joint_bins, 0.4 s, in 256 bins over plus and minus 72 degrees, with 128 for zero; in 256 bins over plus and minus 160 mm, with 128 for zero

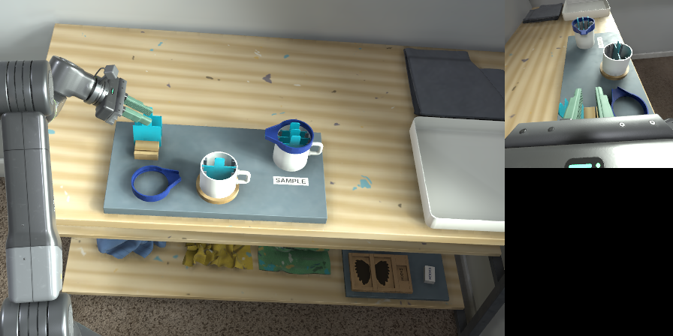R joints -36 57 76 -60 73 -50, 657 161 174, 39 -74 -55, -88 -47 0, 22. Torso joints 477. Base. Camera -317 -524 1512, 57 23 -79, 47 -88 9

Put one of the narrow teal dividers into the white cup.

122 133 117 133 135 125 50 128 128 128 128
